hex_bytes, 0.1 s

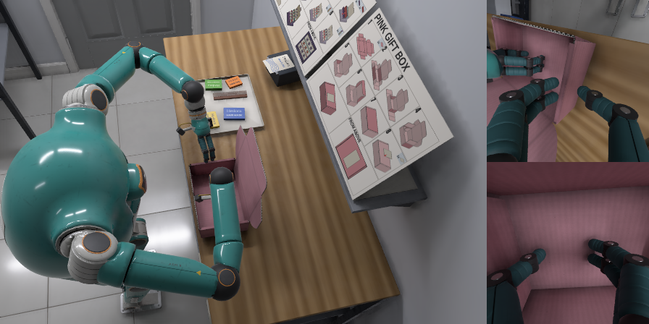R 4 1281 562, 0 100 1, -19 -1 98, 59, tips 0 -40 145, 12 36 146, -12 36 146. L -48 1210 738, 21 82 -54, -31 58 75, 25, tips 0 22 145, 12 -20 146, -12 -21 146. Base. Camera 2120, 6 86 51, 100 -7 0

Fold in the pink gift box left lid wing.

80080080080080080087380080080080080080080080C7FF7FA82982A800800800CB5800800800800800800800800800800800800
